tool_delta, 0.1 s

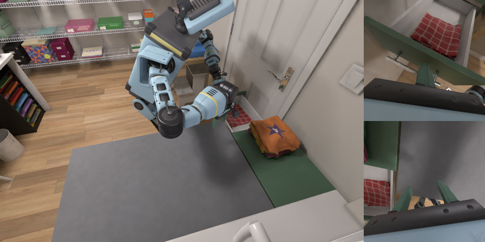R 199 659 609, -4 100 -2, -76 -4 -65, 65. L 335 837 1096, 37 68 -64, -86 -2 -52, 0. Base. Camera 1553, 0 73 69, 100 0 0

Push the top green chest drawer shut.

R500500500 L504503510500500500501 B500500500
